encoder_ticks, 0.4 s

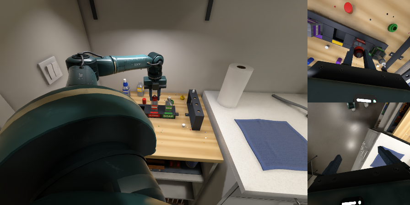R joints 123 33 -95 101 -60 98 -111, 401 -111 1240, 0 0 -100, 0 100 0, 110. L joints 38 87 -45 83 -91 83 60, 373 585 991, -1 0 -100, 91 -42 0, 29. Torso joints 477. Base. Head 60 38. Camera 72 75 1418, 40 68 -61, 87 -50 0
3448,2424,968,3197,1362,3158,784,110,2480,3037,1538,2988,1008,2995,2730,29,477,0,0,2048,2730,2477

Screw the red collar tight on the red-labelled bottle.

3448,2423,968,3197,1362,3158,784,110,2471,3036,1545,2990,1002,2996,2114,23,477,0,0,2048,2730,2477
